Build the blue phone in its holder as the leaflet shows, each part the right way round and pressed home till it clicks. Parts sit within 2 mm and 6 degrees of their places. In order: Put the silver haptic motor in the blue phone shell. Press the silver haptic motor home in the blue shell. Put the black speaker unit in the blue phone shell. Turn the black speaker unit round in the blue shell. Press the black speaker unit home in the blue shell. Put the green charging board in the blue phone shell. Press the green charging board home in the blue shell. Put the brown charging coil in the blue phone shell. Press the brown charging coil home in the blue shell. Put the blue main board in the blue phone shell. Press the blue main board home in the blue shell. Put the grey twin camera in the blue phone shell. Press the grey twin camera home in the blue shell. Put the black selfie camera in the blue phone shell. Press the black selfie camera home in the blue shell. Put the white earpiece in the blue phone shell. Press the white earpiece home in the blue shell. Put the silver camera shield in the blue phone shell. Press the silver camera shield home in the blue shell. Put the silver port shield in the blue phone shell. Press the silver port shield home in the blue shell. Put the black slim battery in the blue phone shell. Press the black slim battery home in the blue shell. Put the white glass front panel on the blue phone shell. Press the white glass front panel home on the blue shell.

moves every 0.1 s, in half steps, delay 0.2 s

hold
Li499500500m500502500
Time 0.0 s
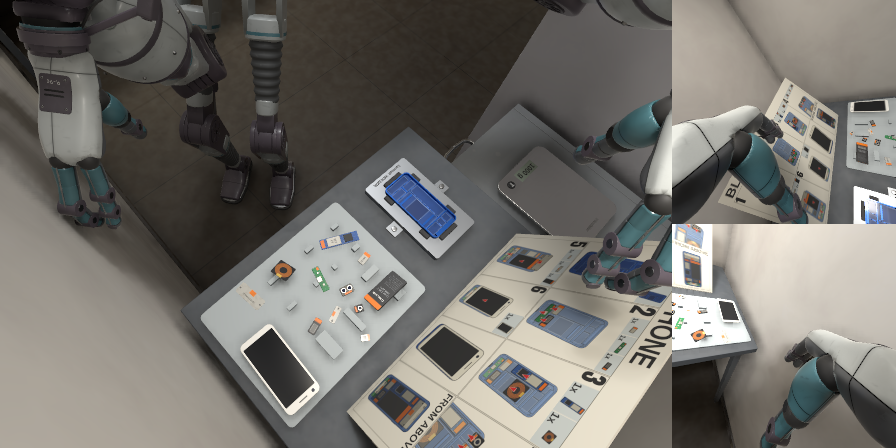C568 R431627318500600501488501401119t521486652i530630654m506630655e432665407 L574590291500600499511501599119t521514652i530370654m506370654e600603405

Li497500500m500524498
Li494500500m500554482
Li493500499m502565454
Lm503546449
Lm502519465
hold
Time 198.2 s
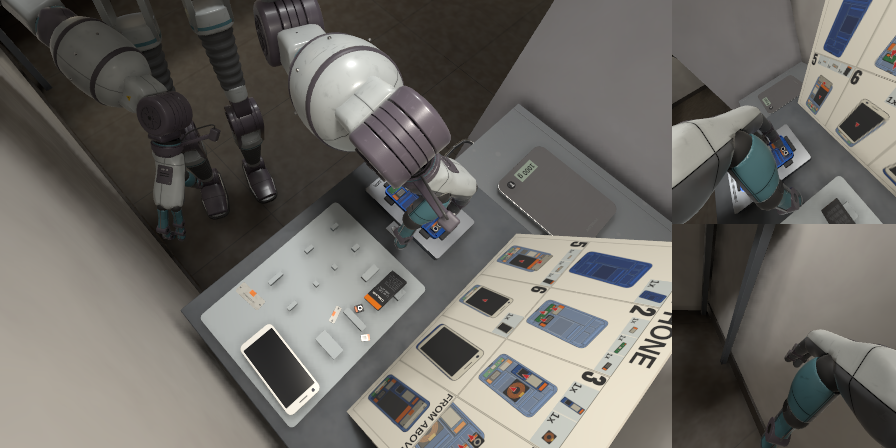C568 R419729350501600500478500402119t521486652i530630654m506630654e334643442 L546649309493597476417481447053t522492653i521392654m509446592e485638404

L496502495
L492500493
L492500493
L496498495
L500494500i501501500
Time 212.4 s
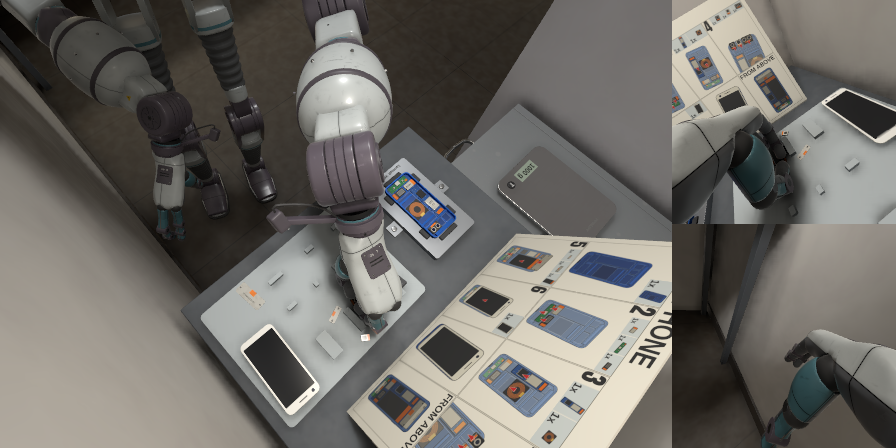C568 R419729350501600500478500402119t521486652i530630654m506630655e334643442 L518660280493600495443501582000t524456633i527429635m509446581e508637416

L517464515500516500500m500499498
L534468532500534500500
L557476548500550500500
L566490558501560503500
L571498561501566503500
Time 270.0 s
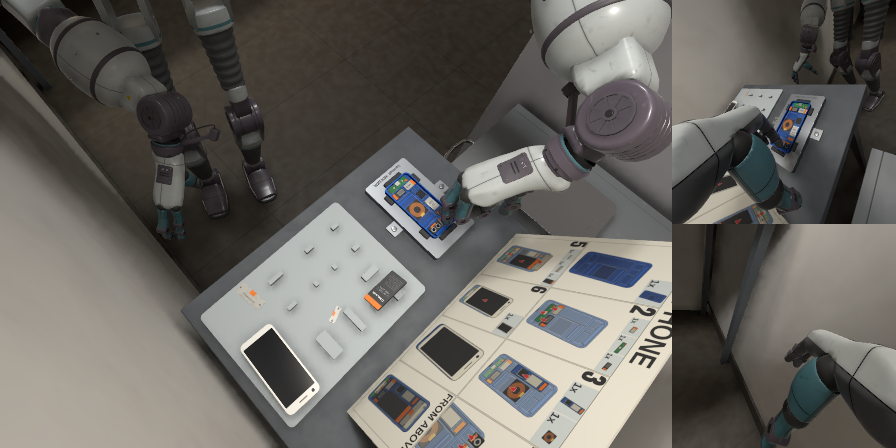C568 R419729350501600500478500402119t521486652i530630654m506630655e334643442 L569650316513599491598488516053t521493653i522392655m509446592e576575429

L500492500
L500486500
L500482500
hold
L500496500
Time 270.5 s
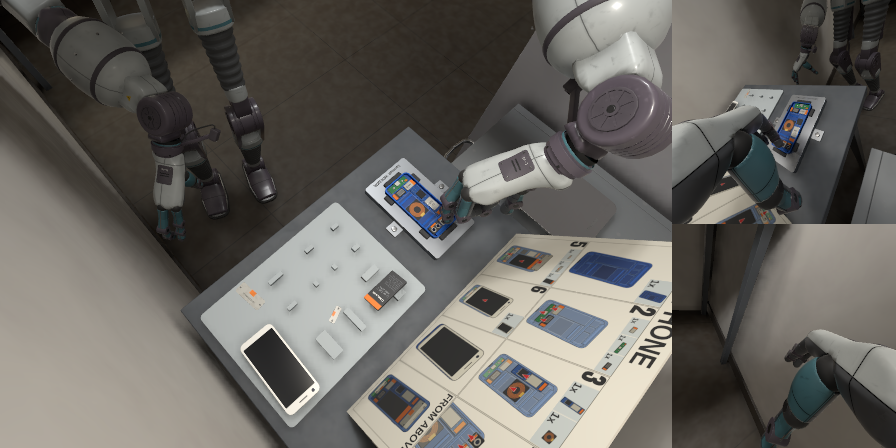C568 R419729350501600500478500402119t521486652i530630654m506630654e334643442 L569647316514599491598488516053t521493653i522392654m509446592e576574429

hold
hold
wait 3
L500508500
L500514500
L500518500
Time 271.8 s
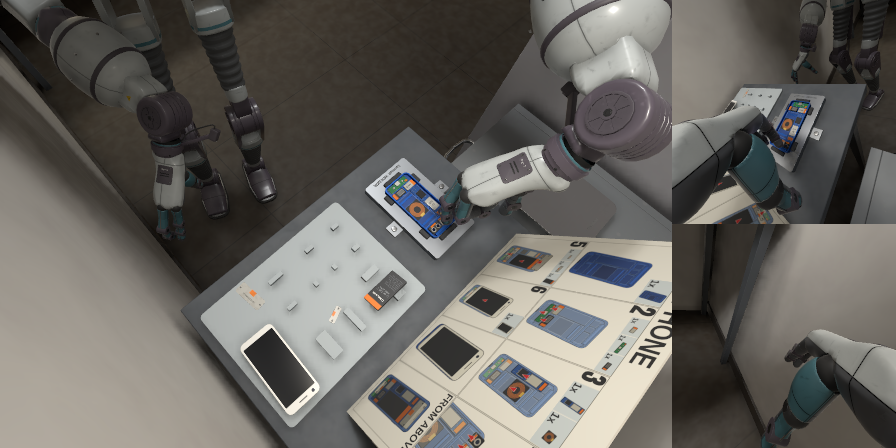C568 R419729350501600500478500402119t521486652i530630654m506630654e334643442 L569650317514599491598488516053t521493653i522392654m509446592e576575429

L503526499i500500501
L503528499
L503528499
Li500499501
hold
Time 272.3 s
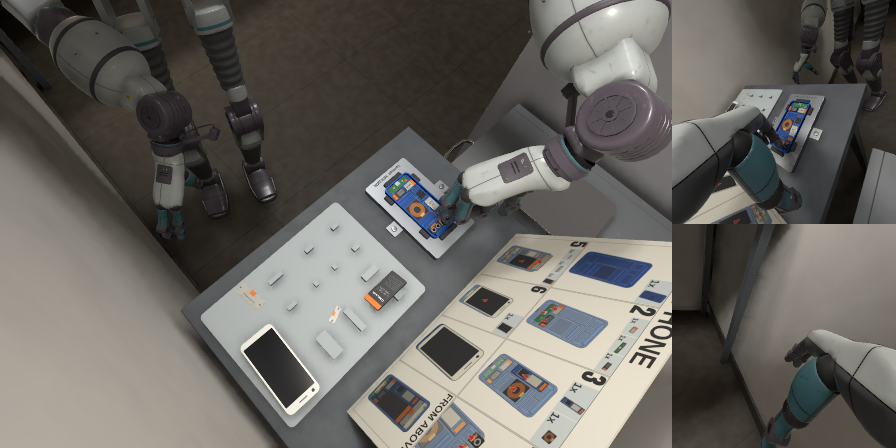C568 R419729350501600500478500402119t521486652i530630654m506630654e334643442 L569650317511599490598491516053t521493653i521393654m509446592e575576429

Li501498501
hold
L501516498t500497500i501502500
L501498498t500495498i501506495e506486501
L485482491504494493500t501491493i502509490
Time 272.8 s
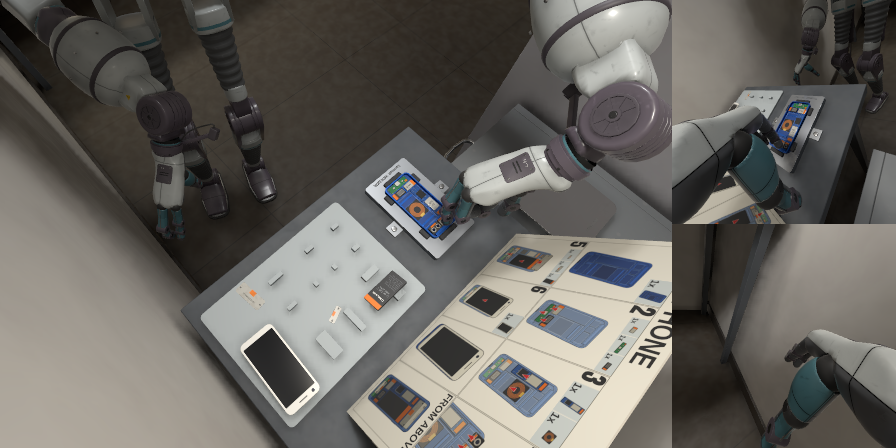C568 R419729350501600500478500402119t521486652i530630654m506630654e334643443 L569650317510599490598492515052t521493653i521393655m509446592e575576429

L457466479503488495500t502489485i503511485
L420468466503480499500t503490482i503508485
L396488459503474502500t501493487i502508491
L385504455504472505500t500493494i501509496e486516473
L382510453503472507500t500491499i501510500e483518469
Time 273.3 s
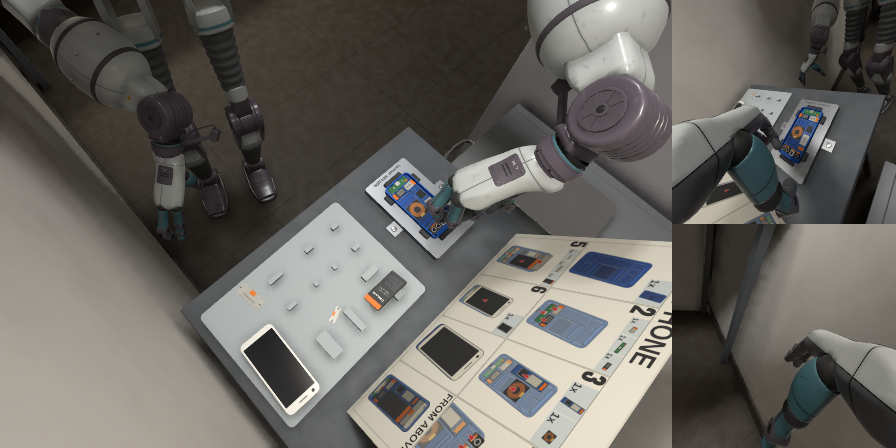C568 R419729350501600500478500402119t521486652i530630654m506630654e334643442 L559645312512599494596490525030t524477636i524408637m509446592e575575427

L383508451503470507500t500491500i501505500e482520468
L382512453503470507500i500504500e477526465
L382510453500470507500t500499500e476526462
L382508453500472507500t500501500i500502500e474526461
L381510454500472507500t500499500e471528459
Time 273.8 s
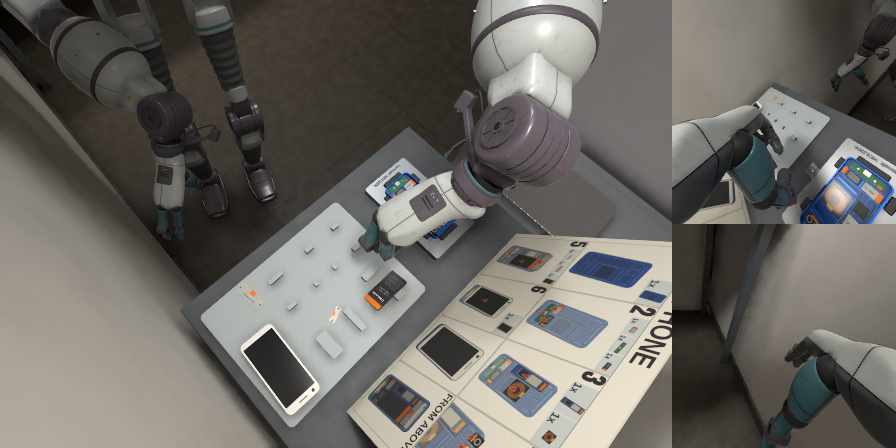C568 R419729350500600500478500402119t521486652i530630654m506630655e334643442 L529647301508600501587493548013t524466633i526418635m509446592e570580417

L382510452500470507500t500500499i500501500e467528457
L383508454498470508500t501498499i501503499m500500499
L383510454498470508500t500498500i500501500m500499501
L388510457499472506500t500499500i500501500m500499500
L398506460499476506500t500499500i500499500m500500501
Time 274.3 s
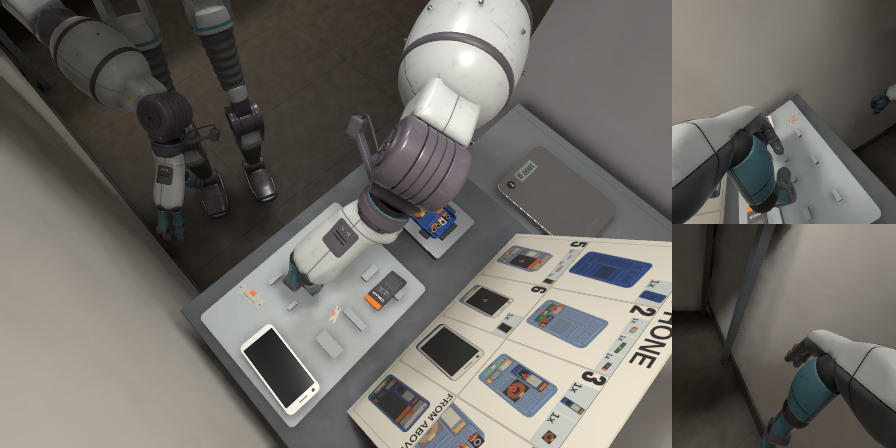C568 R419729350500600500478500402119t521486652i530630654m506630654e334643442 L499649289502600502572497569011t524465633i526421635m509446592e561588406

L417506467497480505500t500499500i500499500
L440506476498484503500
L464504486499490502500
L485502494
hold
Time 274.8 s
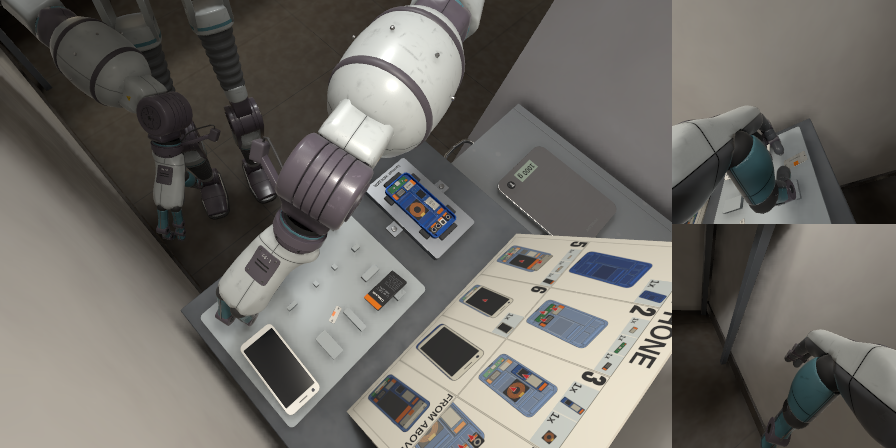C568 R419729350500600500478500402119t521486652i530630654m506630654e334643442 L478650281497600502559500581010t524464633i526420635m509446593e552594398

hold
hold
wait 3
L493514503501500503500e499502502
L489528507503498507500e495508501
L487538506
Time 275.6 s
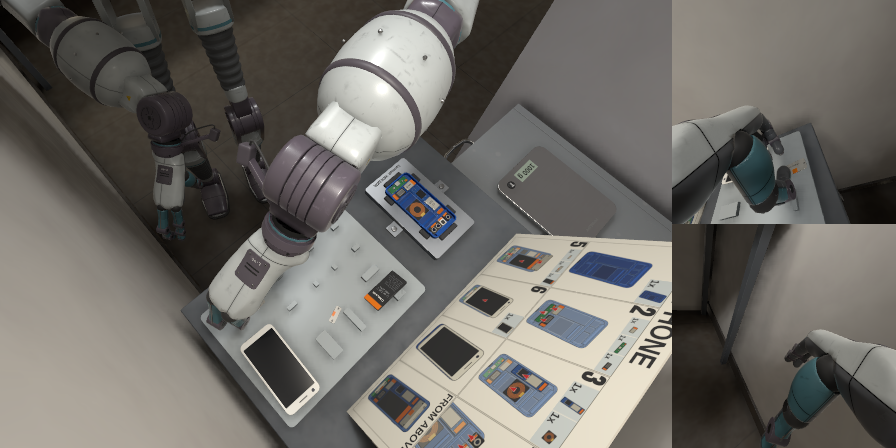C568 R419729350501600500478500402119t521486652i530630654m506630654e334643442 L476651280496600502558501581010t524464633i526420635m509446593e552594397

L491534504504500505500
L495526501
L499520502
L499516502
L499512502
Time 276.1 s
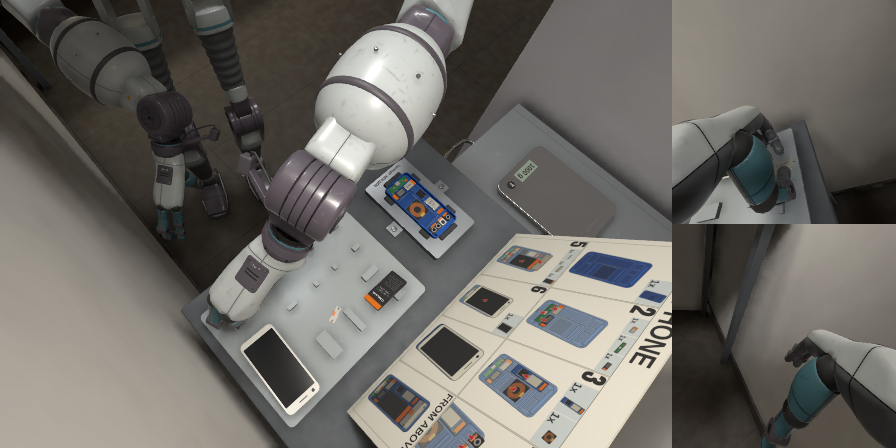C568 R419729350501600500478500402119t521486652i530630654m506630655e334643442 L474658281493600505558501582010t524464633i526420635m509446593e550597398

L500508500
hold
hold
hold
L500506500t500499501i500501501
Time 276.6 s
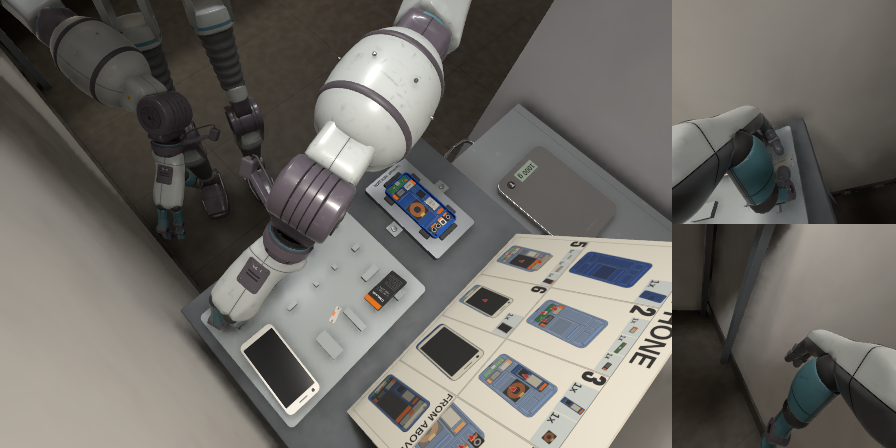C568 R419729350501600500478500402119t521486652i530630654m506630654e334643442 L474660282492600504558501582010t524464633i526420635m509446593e549597398

Lt500496501i500504501
hold
Lt500496500i501505500
Lt500497500i501505500
L501506503i501505500
Lt500501500i499500500
Lt500500499i500502499m500500499
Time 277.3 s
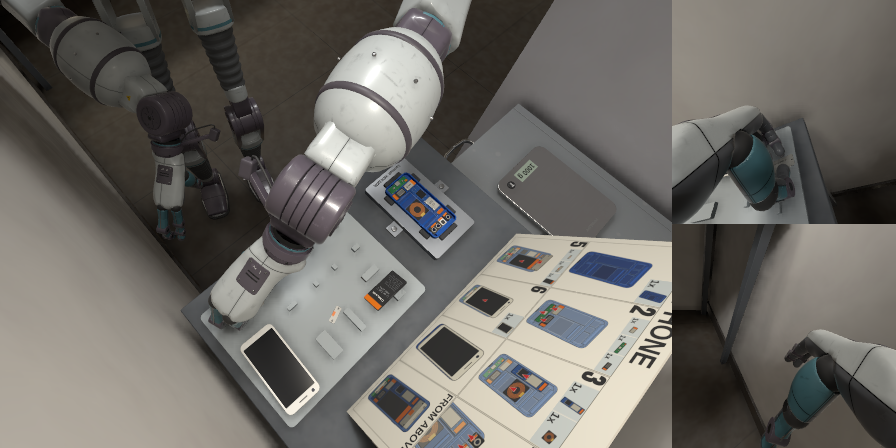C568 R419729350501600500478500402119t521486652i530630654m506630655e334643442 L474660281492600504558501582004t524460633i527425636m509446593e549597398

Lt500498498i500504498m500500496
L502502501t501495498i501506498
L502498501m500500496
L502488501t501494498i501506498m500500496
L502476501500498500500i501507497m500500496
L518466509500490500500m500500496
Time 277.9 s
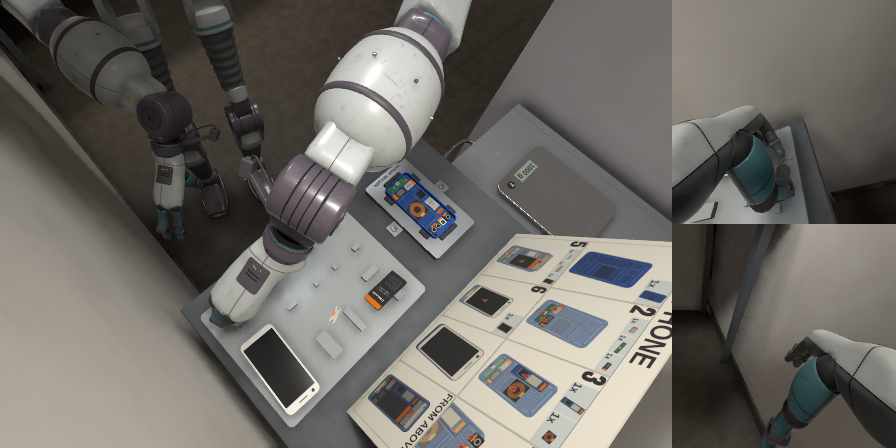C568 R419729350501600500478500402119t521486652i530630654m506630655e334643442 L474659282493600505558501582004t524461633i527426635m509446587e550597398

L549466520500474500500m500500496
L583474533500460500500
L604486544500448500500m500500496
L616498548500442500500
L617502549500440500500e539498591
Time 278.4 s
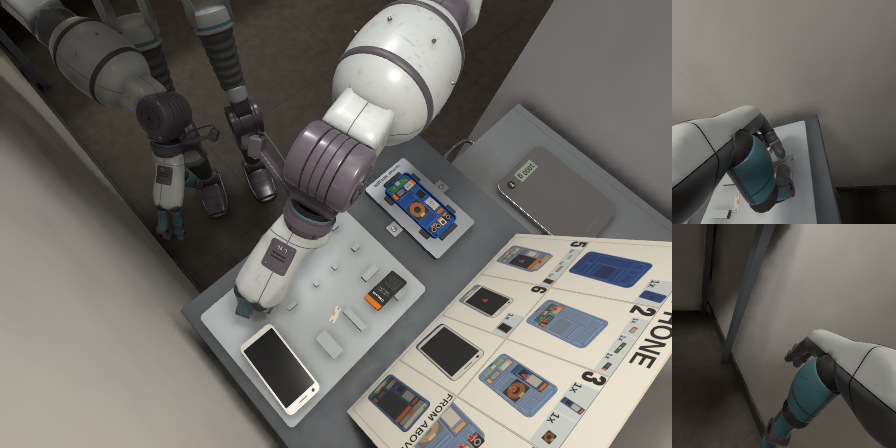C568 R419729350501600500478500402119t521486652i530630654m506630654e334643442 L488652287491600502535501593005t524461633i527426635m509446581e558595410

L617502546501440498500m500498498e533496585
L617502546501440498500e527496579
L617502546501438498500e521498573
L618502547501438498500e517496569
L617500546501440498500e514496562
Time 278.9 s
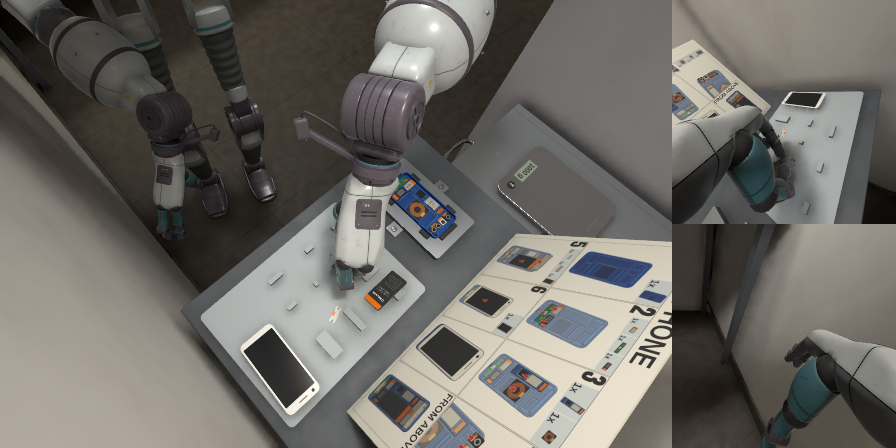C568 R419729350501600500478500402119t521486652i530630654m506630655e334643442 L518652299491600498484500599006t524461633i527426635m509444578e566595431

L617502546501440498500e512494554
L611504545501442498500e510496546
L600502539502448497500e507496535
L581504532502458497500e504496524
L560504524502468497500
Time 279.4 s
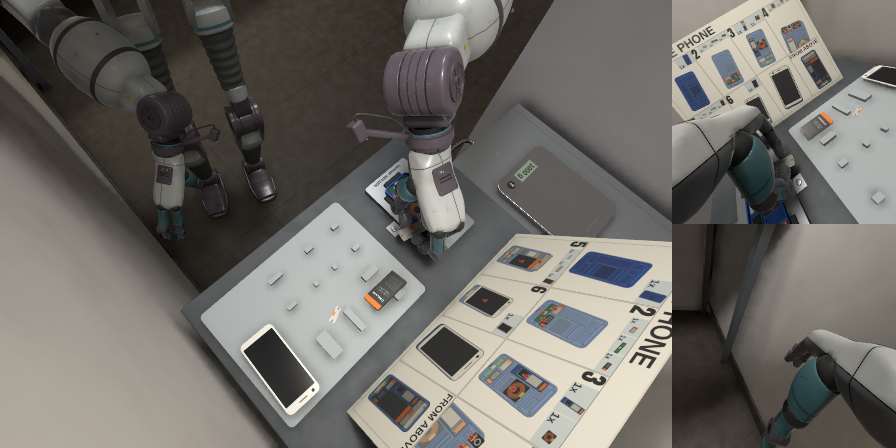C568 R419729350501600500478500402119t521486652i530630654m506630655e334643442 L546652310492600494438500579006t524461633i527426635m509444578e569593445

L537504515501480498500
hold
L504500500501498498500
L500500500
hold
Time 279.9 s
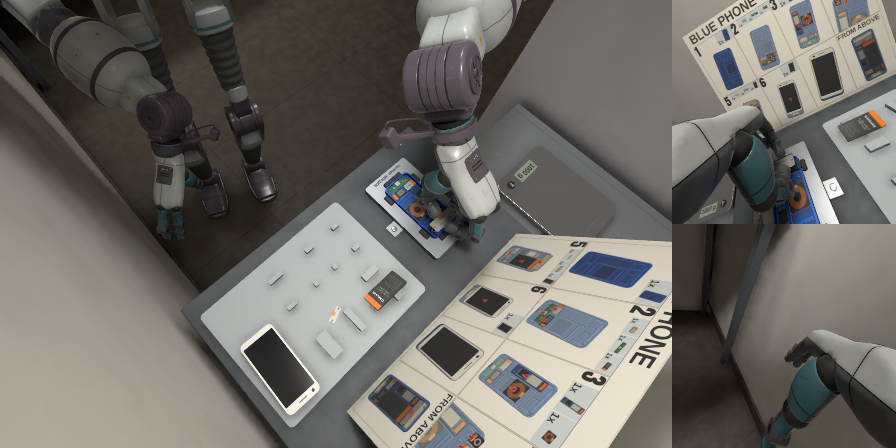C568 R419729350501600500478500402119t521486652i530630654m506630654e334643442 L555652313494600493427501568006t524461633i527426635m509444578e570593447

hold
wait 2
L500506500
L501512498
L500516500502502501500
L500514500
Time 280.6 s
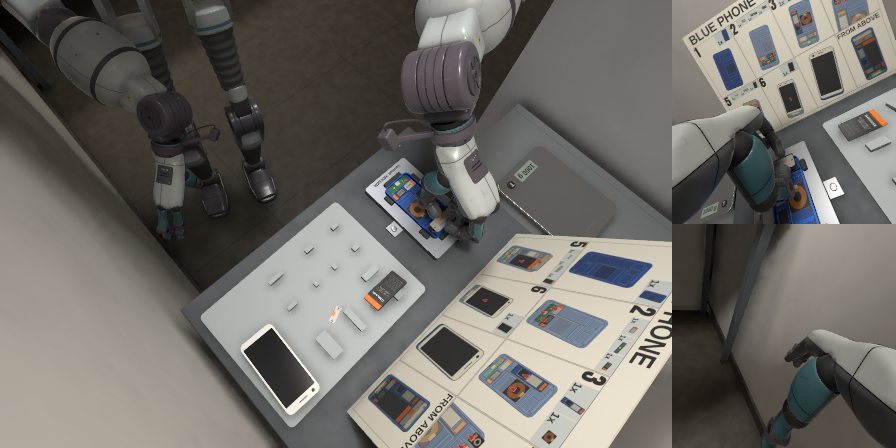C568 R419729350501600500478500402119t521486652i530630654m506630654e334643442 L555653313495600493427501568006t524461633i527426635m509444578e569593447

L502512501
L502510501
hold
hold
hold
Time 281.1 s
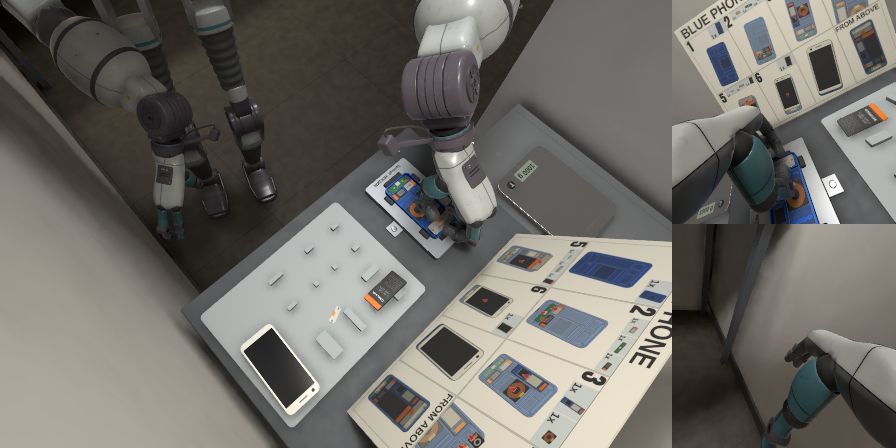C568 R419729350501600500478500402119t521486652i530630654m506630655e334643442 L555656313494600494427500569006t524461633i527426635m509444578e569594447

L500500500t500496499i500503499
L500498500t500501500i500501500
L500492500i500499500
L500484500
L500476500t500501500i500498500m500500501
L499470502t500504500i499494500m500501506
L494466506503500502500t500508501i499491500m500503509
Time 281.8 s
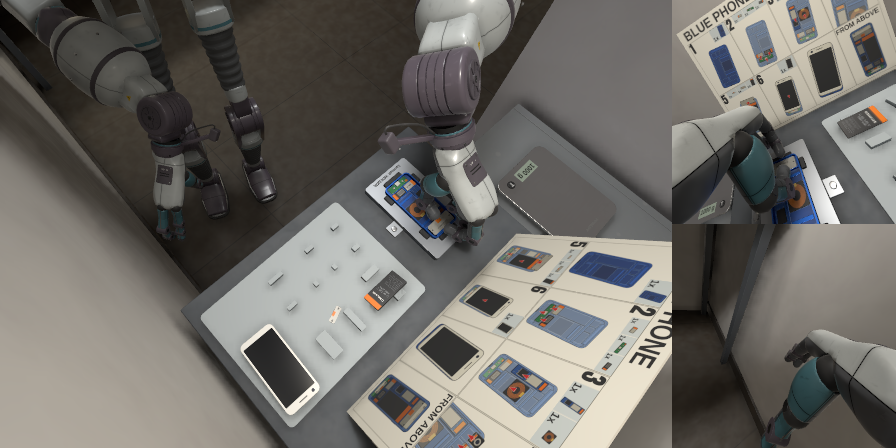C568 R419729350501600500478500402119t521486652i530630654m506630654e334643442 L555653313494600494427500568007t524462633i527425635m509444578e570593447

L487466513508500502500t500510502i499489500m500502509
L479476523512500503500t500511501i499489500m500500507
L474486529517500503500t499510505i498489503m500499505
L473494530517500503500t496510510i497491508m500500504e505490491
L475494527514500504500t497510514i497491512
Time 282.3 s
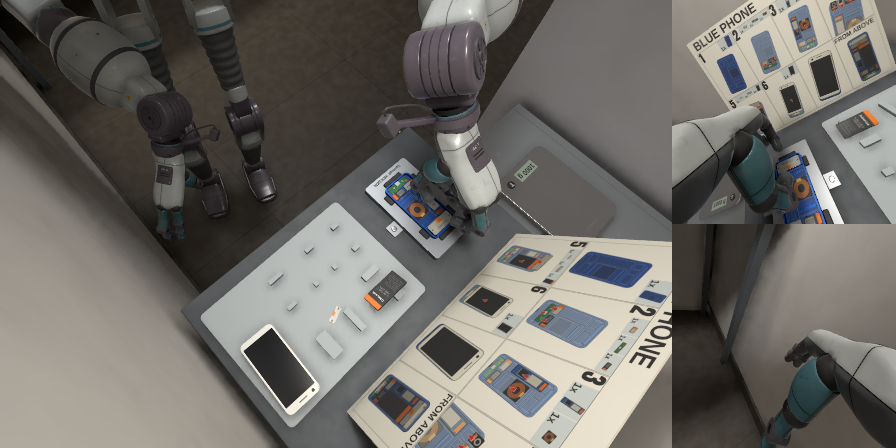C568 R419729350501600500478500402119t521486652i530630654m506630654e334643442 L552647318493600501427494568028t524476636i525409636m509446591e571590446

L478496524510500503500t499508513i498491515
L484498519t502510508
L491500511i500493505
Lt500503501
Lt499501500
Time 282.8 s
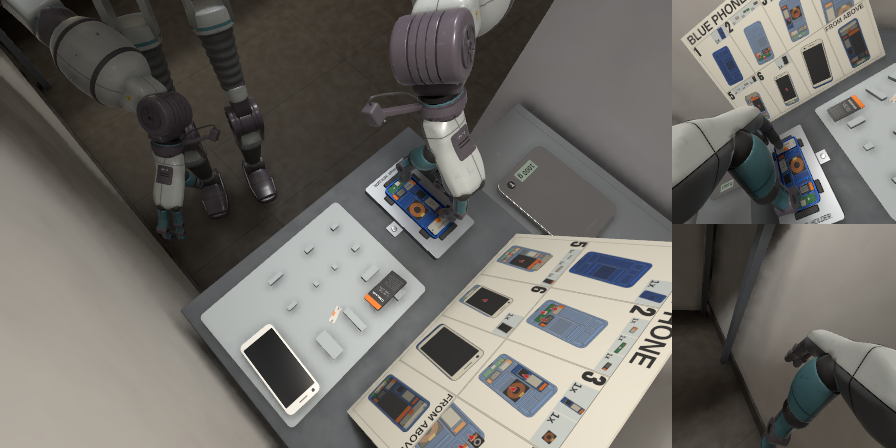C568 R419729350501600500478500402119t521486652i530630654m506630654e334643442 L547646323491599508427488568051t523492653i521395654m509446593e572589447

hold
L500500500
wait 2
L500508500501500498500
L498514499
L497518501
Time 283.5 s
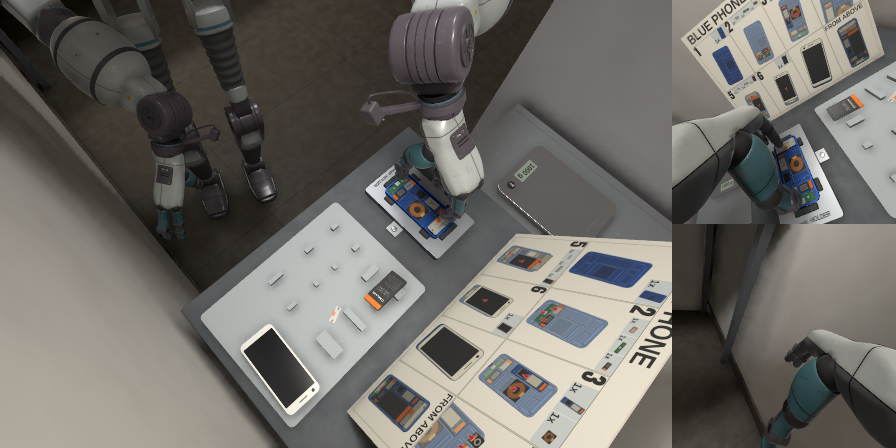C568 R419729350501600500478500402119t521486652i530630654m506630655e334643442 L547646323491599508427488568053t522493653i522392655m509446593e572589447

L498514499
L497512501
L497512501
L499514502
L498520503
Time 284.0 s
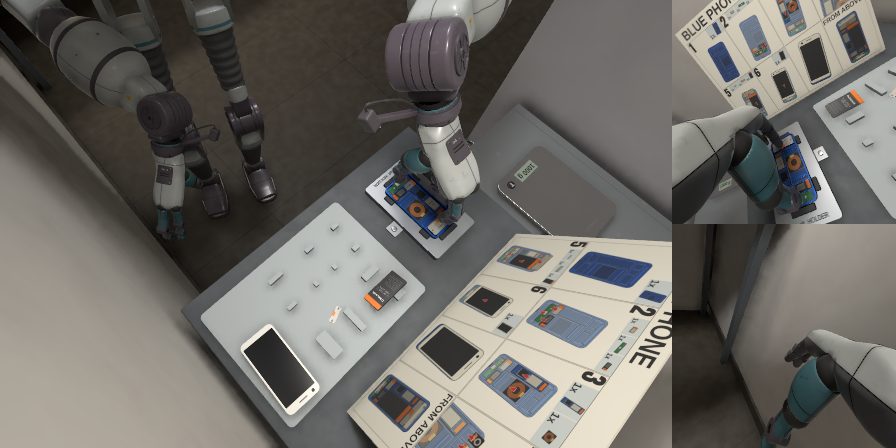C568 R419729350501600500478500402119t521486652i530630654m506630655e334643442 L546649323492599508427488567053t522493653i521392655m509446593e571591446

L498522503
L498526503
hold
hold
hold
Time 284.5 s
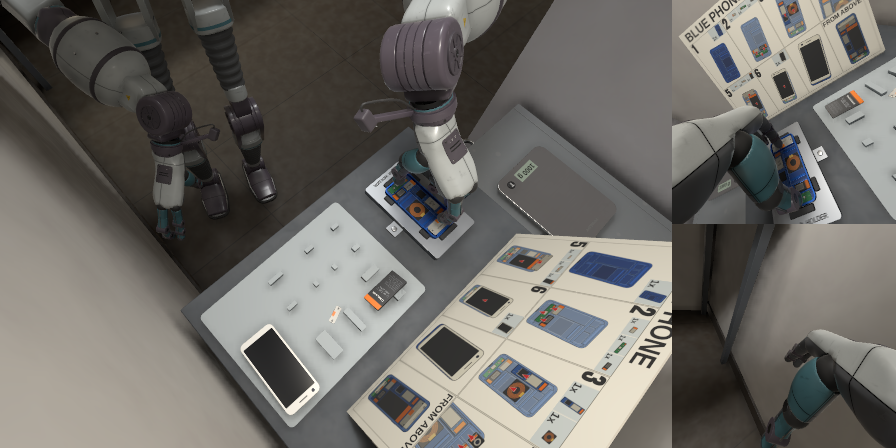C568 R419729350501600500478500402119t521486652i530630654m506630654e334643442 L546650323494600506427491568053t522493653i521392654m509446593e570591447

L497504501
L493484496508500507500
L473472475507498509500
L451464450501496510500e484512437
L427478428498494511500e469528416
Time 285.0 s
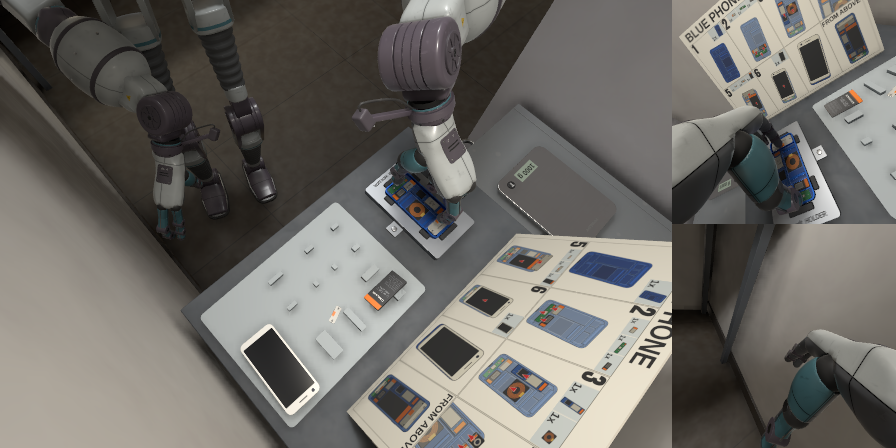C568 R419729350500600500478500402119t521486652i530630654m506630655e334643442 L545649323492599507427489567053t522493653i521391655m509446593e570592445

L415492416497494510500e458538407
L408504412497494510500e446544403
L411504412495494509500e443540405
L412500413495492509500e440534406
L411504414495492509500e437530411
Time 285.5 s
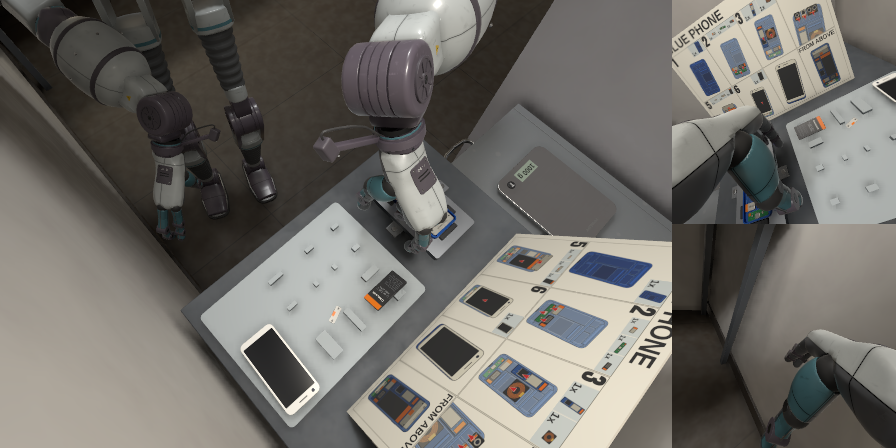C568 R419729350500600500478500402119t521486652i530630654m506630654e334643442 L525645304483598505425484564053t522493653i521392655m509446593e559600422

L417502420495494509500e441524420
L429502432494496506500e447518433
L446502449495496504500e460514450
L463502464496496502500
L481500482
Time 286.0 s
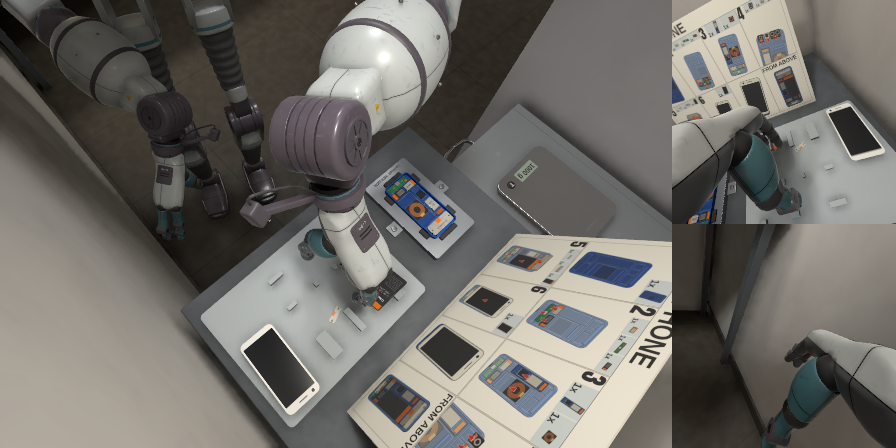C568 R419729350500600500478500402119t521486652i530630654m506630654e334643442 L505645284476597500423481561053t522493653i521392655m509446593e545606403

hold
hold
hold
hold
hold
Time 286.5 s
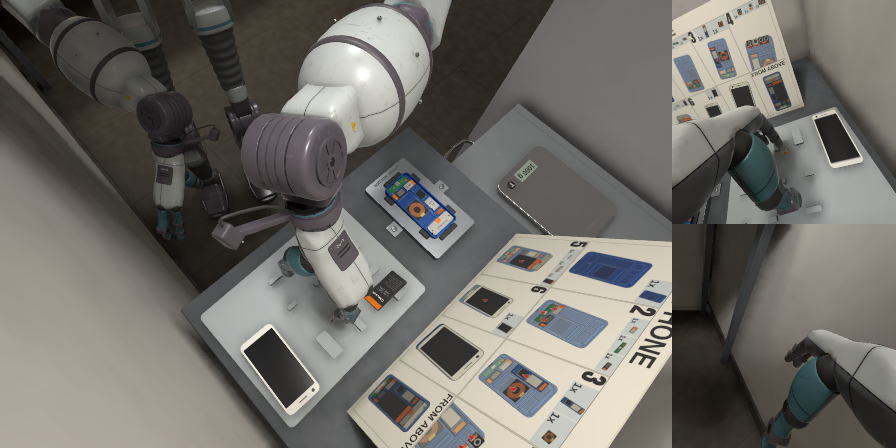C568 R419729350501600500478500402119t521486652i530630654m506630654e334643442 L501645281475597499422481560053t522493653i521392655m509446593e543607401

hold
L500514500
L500526500
L500534500
L500528500499500502500
L500522500
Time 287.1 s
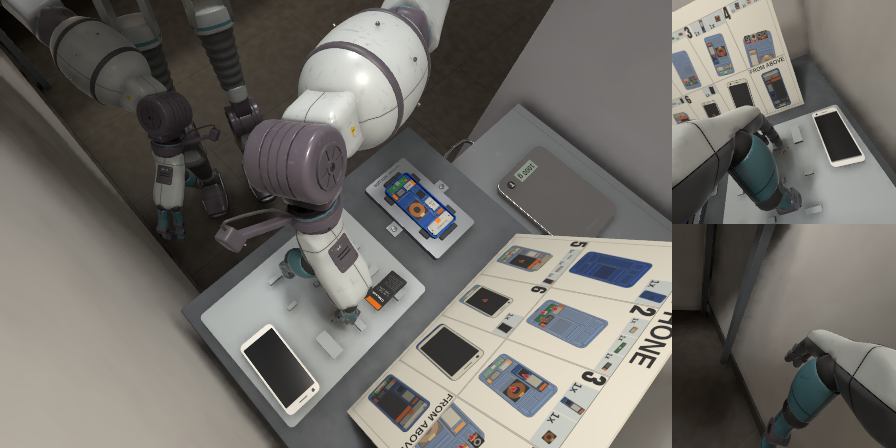C568 R419729350501600500478500402119t521486652i530630654m506630654e334643442 L501649281475597499422481560053t522493653i521392655m509446593e542608402

L499516502
L495508501
L488506504
L480506509
L473506514i500503500
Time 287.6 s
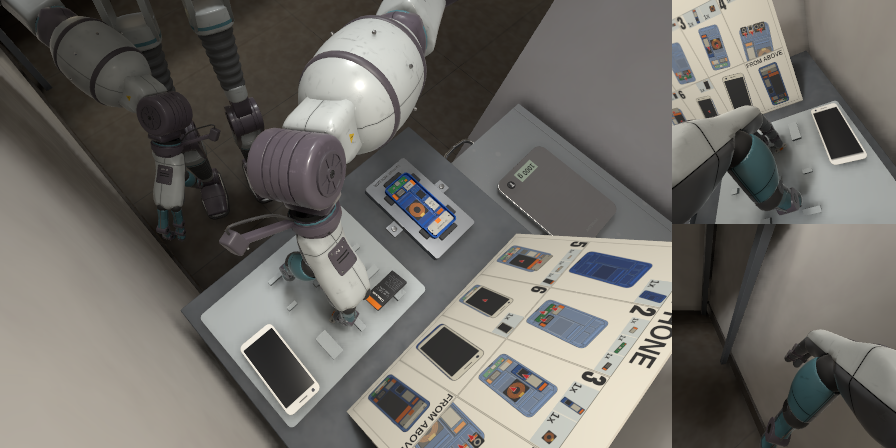C568 R419729350501600500478500402119t521486652i530630654m506630655e334643442 L501652281475597498422481560054t522493653i521390654m509446593e542609403

L466506517
L463506520i501505500
L464504518i501505500e493506500
L466504514i501506500e494504499
L474504512i501506501
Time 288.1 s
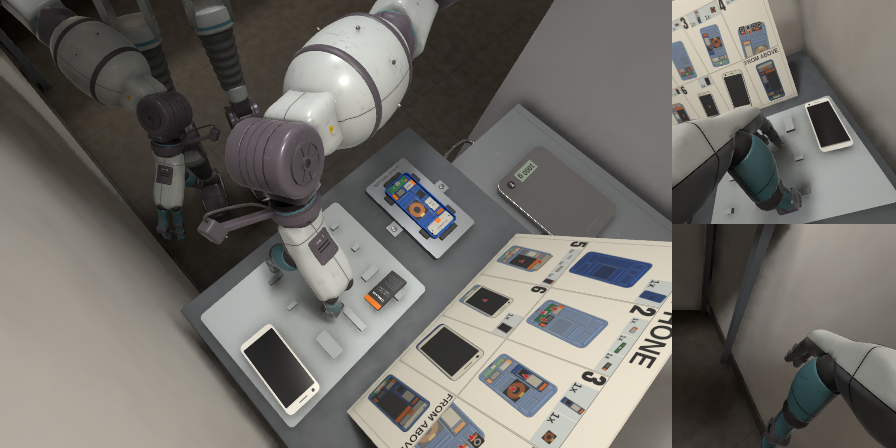C568 R419729350501600500478500402119t521486652i530630654m506630655e334643442 L494652285476597497422482560054t522493653i521389654m509446593e540612404

L480502509i500504501
L490498506
L496492500
L501478498
L501466498i500498500
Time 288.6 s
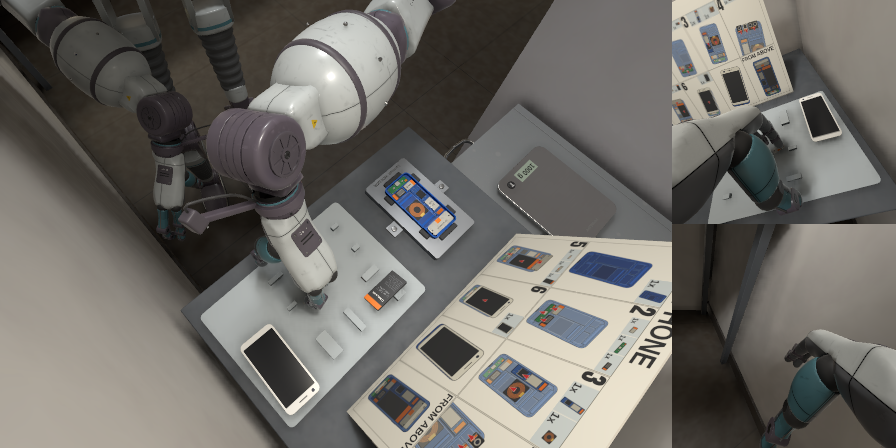C568 R419729350501600500478500402119t521486652i530630654m506630654e334643442 L490652287475597498422481560052t522493653i522395655m509446593e539612404

L501466498
L500474500i500497499
L500484500
Li500499500
hold
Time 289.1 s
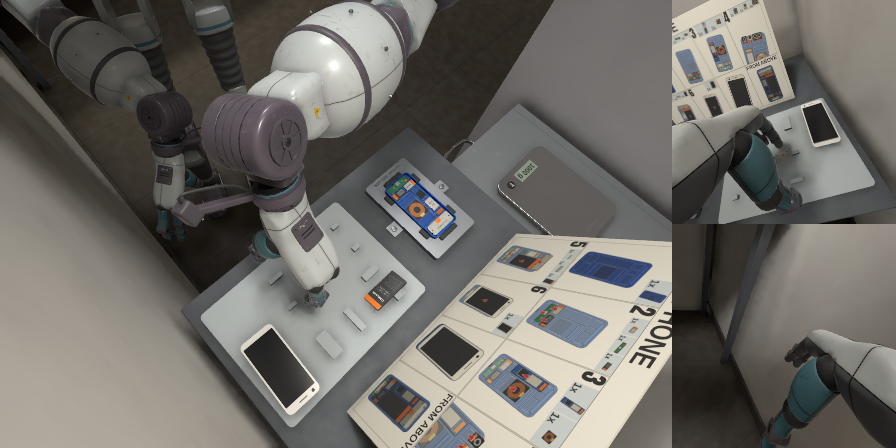C568 R419729350501600500478500402119t521486652i530630654m506630654e334643442 L490645286475597498422481560053t522493653i522392654m509446593e540610402

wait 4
L508506498500496493500t500496500i500503500
L519510495500492484500t500493496i500507495
L529520490500488477500t501490490i501510490
L536524487500486472500t502489483i502509485e494490478
L532526489500488472500i503508486
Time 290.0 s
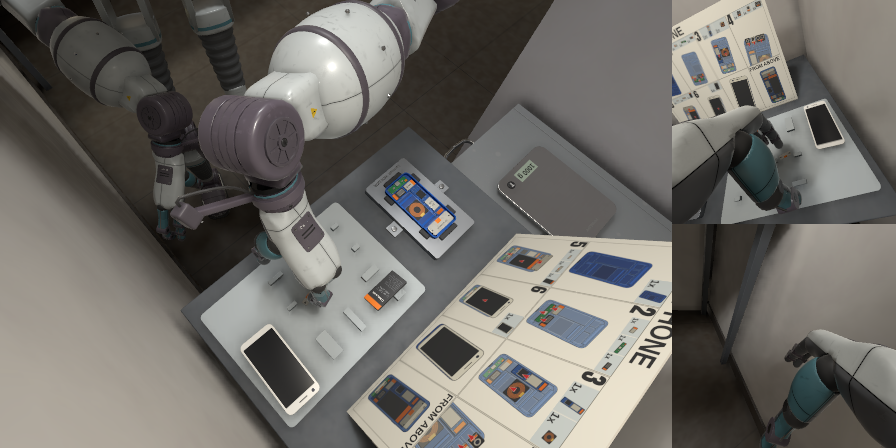C568 R419729350500600500478500402119t521486652i530630654m506630655e334643442 L493646286481598497419486557044t522487651i522398652m509446593e539610400

L526518492502490478500t501494490i502508491
L514512497500494488500t500493496i501509496
Lt500490498i501510499
Lt500491500i501510500
Lt500494500
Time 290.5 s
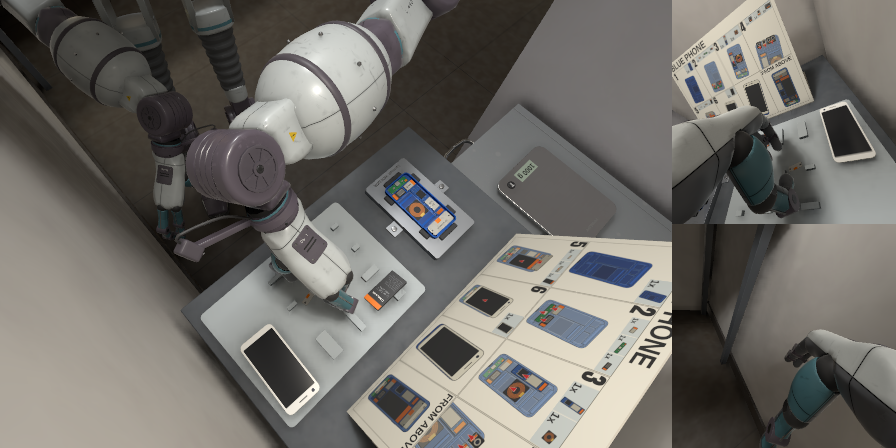C568 R419729350500600500478500402119t521486652i530630654m506630654e334643442 L500651283498600497413500550023t524473633i525414635m509446593e538609397

Lt500495500i500505500
Lt500493500i500504500
Lt500504500i500501500
Lt500502499i500504499m500500498
Lt500501500i500501500m500499500
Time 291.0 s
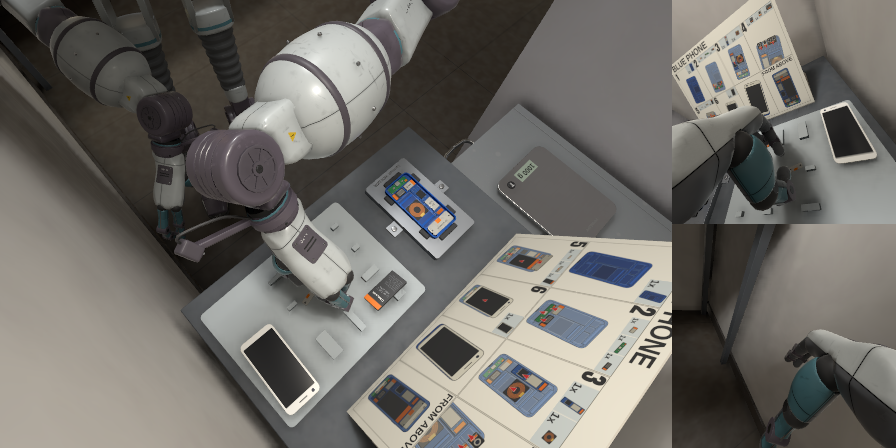C568 R419729350501600500478500402119t521486652i530630654m506630654e334643442 L500651283498600496413500550006t524462634i526424635m509446593e538609397

Lt500496500
Lt500495500
L500502500t500499500
L498512496497500501500t500499500
L494526490496500502500
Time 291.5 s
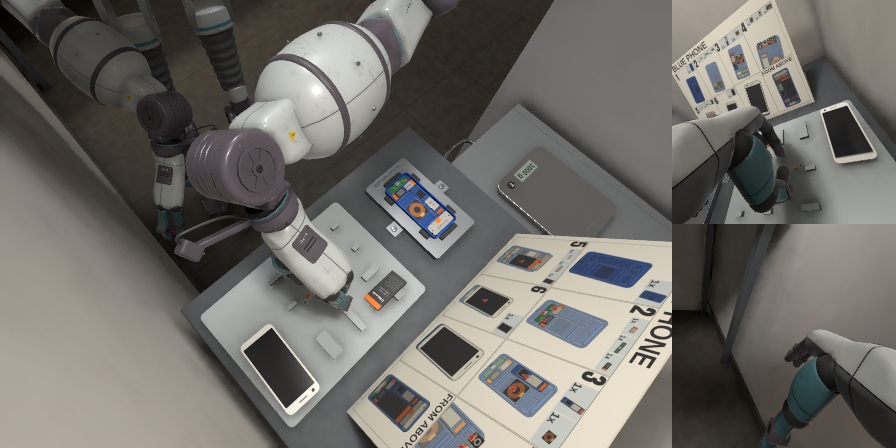C568 R419729350501600500478500402119t521486652i530630654m506630654e334643442 L500651283498600496413500550006t524461633i527425635m509445593e538609397

L494536487493500503500t500497499i500502499m500501499
L494534490493502503500t500499500i500499500m499500500
L498530496t500498500i500499500
L501520498m500500501
L501516498
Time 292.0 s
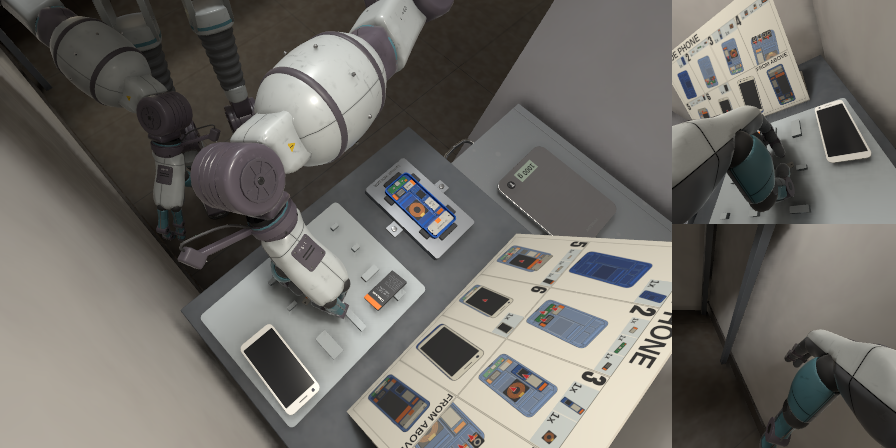C568 R419729350501600500478500402119t521486652i530630654m506630654e334643442 L499657281496600493414500550004t524460633i527425635m508446592e536612399

L500514500
hold
hold
Lt500498500i500502500
Lt500496501i500504501
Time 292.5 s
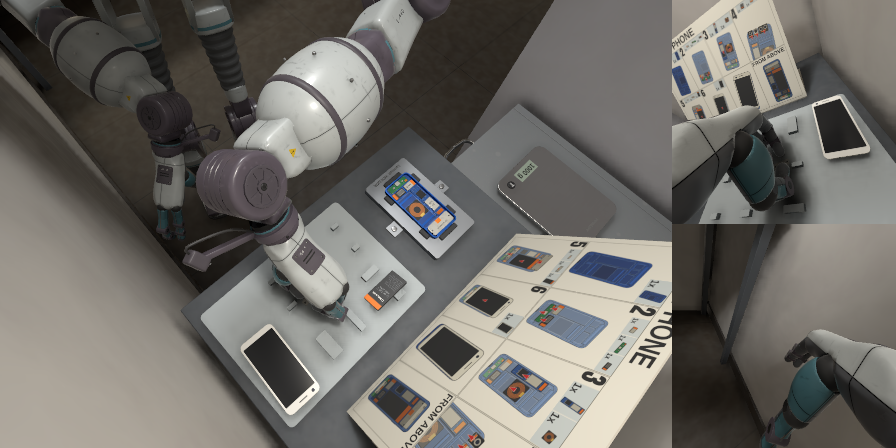C568 R419729350501600500478500402119t521486652i530630654m506630655e334643442 L499660281496600492414501551003t524459633i527424635m509446593e535612399

hold
Lt500496500i500504500
Lt500497500i500505500
Lt500497500
Lt500497500i500505500
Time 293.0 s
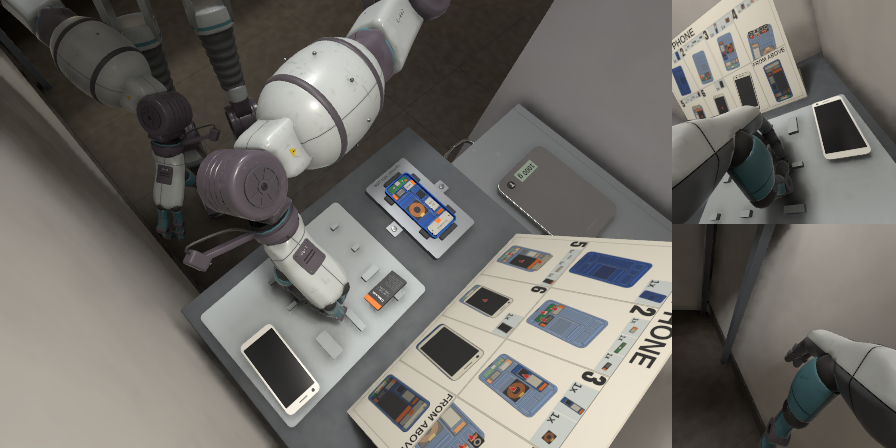C568 R419729350500600500478500402119t521486652i530630654m506630655e334643442 L499660281497600492414501550000t524454633i527428635m509446593e535612399

Lt500500499i500501499
Lt501498498i501503498m500500497
Lt501495497i501505497m500501496
Lm500501496
Lm500500496
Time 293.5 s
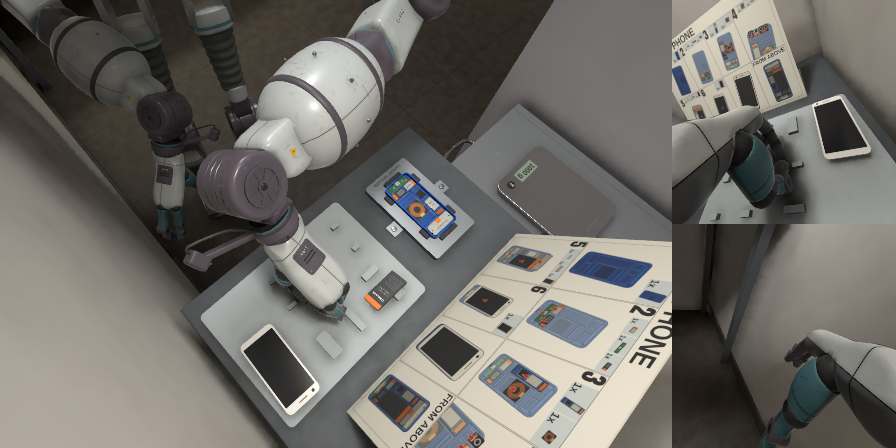C568 R419729350501600500478500402119t521486652i530630654m506630654e334643442 L499660281497600492414501550000t524454633i527429635m509446591e535612399

Lm500500496
Lm500500496
hold
Lm500500496
L499504502
